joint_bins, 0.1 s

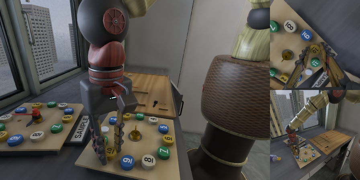R joints -57 52 23 57 0 49 88, 441 623 70, -1 -1 -100, 52 85 -1, 31. Torso joints 263. Base. Camera 300 835 334, 34 -86 -39, -92 -38 5

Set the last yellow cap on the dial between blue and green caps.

128 128 128 128 128 127 128 89 128 128 128 128
